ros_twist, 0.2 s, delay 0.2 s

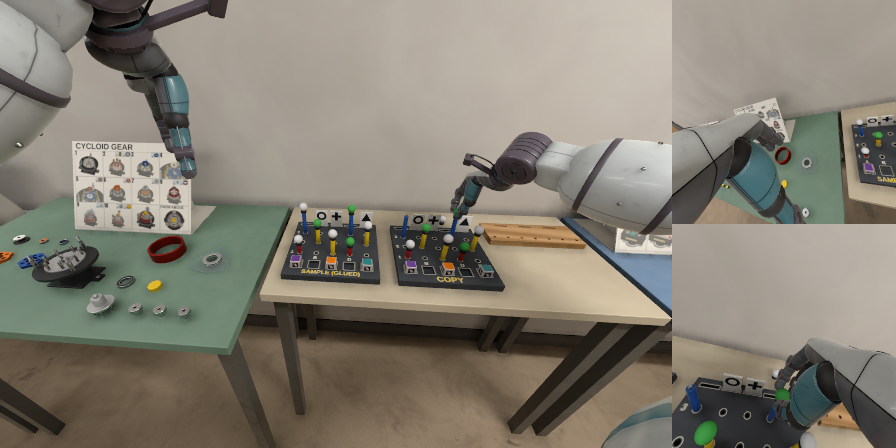R 619 -699 948, 18 13 -98, 65 -76 2, 12, tips 22 42 152, 35 77 154, 7 73 153. L 715 -39 1209, 0 0 -100, -100 0 0, 119, tips 22 14 152, 30 -130 154, 6 -130 154. Base. Camera 227 -43 1352, 72 -42 -56, -50 -86 0

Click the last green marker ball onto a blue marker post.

right_twist: {linear: {x: -0.001, y: -0.002, z: 0.043}, angular: {x: 0.00, y: 0.00, z: 0.00}}
right_gripper: {position: 0.012}
right_thumb: {thumb_x: -0.006, thumb_y: -0.088, thumb_z: 0.028}
right_index: {index_x: 0.009, index_y: 0.046, index_z: 0.014}
right_middle: {middle_x: 0.000, middle_y: 0.040, middle_z: 0.015}
left_twist: {linear: {x: 0.000, y: 0.000, z: 0.000}, angular: {x: 0.00, y: 0.00, z: 0.00}}
left_gripper: {position: 0.119}
left_thumb: {thumb_x: 0.000, thumb_y: 0.000, thumb_z: 0.000}
left_index: {index_x: 0.000, index_y: 0.000, index_z: 0.000}
left_middle: {middle_x: 0.000, middle_y: 0.000, middle_z: 0.000}
cmd_vel: {linear: {x: 0.000, y: 0.000}, angular: {z: 0.00}}
